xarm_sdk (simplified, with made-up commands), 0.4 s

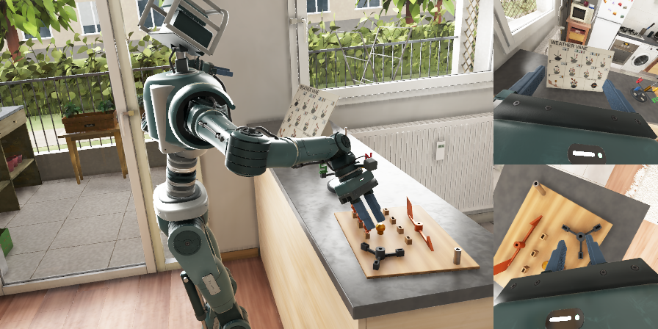R 413 -490 101, 28 -46 -84, -85 -52 0, 38. L 275 554 371, 95 -7 -29, -7 -100 0, 110. Base. Camera -75 -1347 612, 19 92 -33, 97 -23 -9
right.set_servo_cartesian([413.3, -490.3, 100.6, -179.9, -32.3, -58.7])
right.set_gripper_position(292)
left.set_servo_cartesian([274.5, 554.4, 370.9, -179.1, -73.1, -4.9])
left.set_gripper_position(850)
base.move(0.0, 0.0, 0.0)

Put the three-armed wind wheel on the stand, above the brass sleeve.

right.set_servo_cartesian([409.3, -506.5, 82.9, -179.9, -32.3, -61.3])
